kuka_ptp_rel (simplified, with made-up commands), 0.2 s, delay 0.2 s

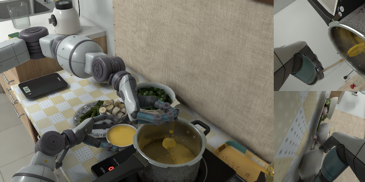R joints 86 -2 -75 101 -5 -49 -24, 675 423 62, 94 22 -28, -21 98 7, 111, tips 22 -10 153, 31 122 156, 6 123 155. L joints -52 111 94 107 108 -14 -111, 882 276 305, 99 -9 -7, 9 98 16, 0, tips 21 -48 152, 29 -64 154, 6 -65 154. Torso joints 267. Camera 871 -304 768, -12 82 -56, 99 15 0

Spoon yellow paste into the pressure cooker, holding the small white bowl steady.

R: PTP_REL {A1 -0.12, A2 0.09, A3 0.00, A4 0.02, A5 -0.07, A6 0.12, A7 0.05}
R: GRIP(97.0)
L: PTP_REL {A1 5.59, A2 1.02, A3 -6.07, A4 0.24, A5 -6.02, A6 -0.49, A7 5.82}
L: GRIP(0.4)
SET_torso({t1 1.1})
